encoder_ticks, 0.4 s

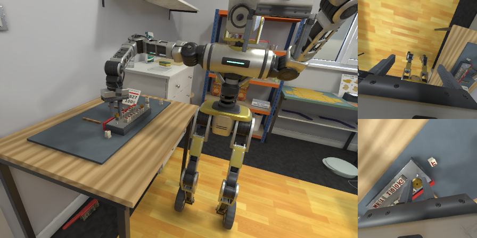R joints 42 95 -58 108 -91 74 -45, 325 -474 107, 0 0 -100, 86 -52 0, 23. L joints 141 11 -121 63 141 -101 42, 458 83 464, 0 0 -100, 0 -100 0, 110. Torso joints 406. Base. Camera 1000 20 491, -87 -24 -43, -31 95 9
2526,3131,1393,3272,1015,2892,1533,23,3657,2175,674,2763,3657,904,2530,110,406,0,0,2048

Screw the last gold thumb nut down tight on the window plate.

2516,3126,1383,3266,1007,2873,1532,19,3657,2175,675,2763,3657,904,2530,110,406,0,0,2048
